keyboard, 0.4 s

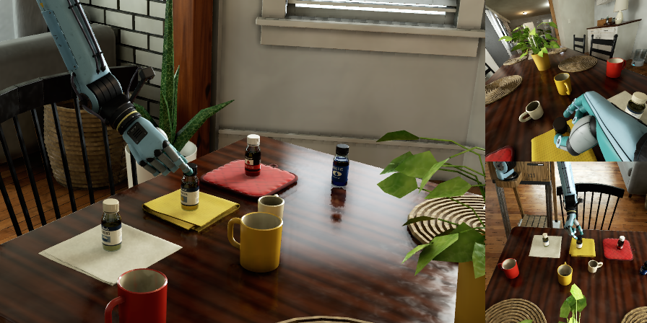R -99 613 1520, 70 69 20, 28 0 -96, 22, tips 15 21 124, 15 72 125, 6 44 74, -10 40 66, -21 39 59. Camera 734, 1 37 93, 100 -4 0

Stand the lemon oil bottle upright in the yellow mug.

> d3 f2 x10 thumb 0 4 0 index 0 -5 0
